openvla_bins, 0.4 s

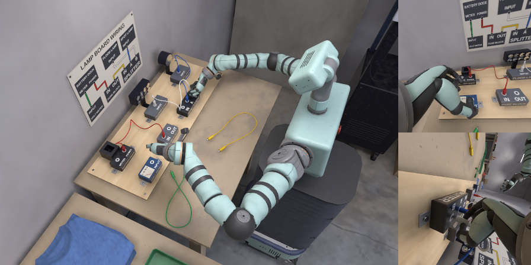R -52 -200 1574, -79 27 55, -13 81 -58, 1, tips 14 29 89, 16 47 91, 5 38 53. L -144 56 1229, 3 1 100, 100 3 -3, 24, tips 13 -14 91, 14 -65 91, 6 -36 62. Base. Camera 2120, 0 -58 -82

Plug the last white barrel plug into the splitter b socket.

129 128 130 128 128 128 0 128 128 128 128 128 128 128 128 128 128 128 128 128 128 128 75 128 128 128 128 128 128 128 128 128 128 128 128
